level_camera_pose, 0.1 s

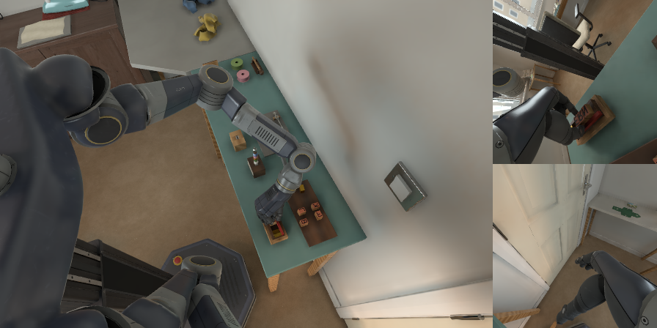R 94 616 -77, 30 87 38, 49 20 -85, 96, tips 15 -12 123, 21 106 124, 4 106 125, -13 107 122, -28 104 102. L 15 806 267, 13 92 -38, 95 -1 30, 13, tips 15 -26 125, 15 -63 126, 6 -45 62, -10 -43 56, -22 -42 51. Base. Camera 855, -7 86 50, 100 8 0
R524654231530587538549520415096t500500500i500500500m500500500r500500500l500500500 L504701317513592462595499530013t500500500i500500500m500500500r500500500l500500500 B500500500

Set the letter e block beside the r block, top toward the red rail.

L504700317513592462595499531023t500506500i499492500m500500504r500503503l501501503
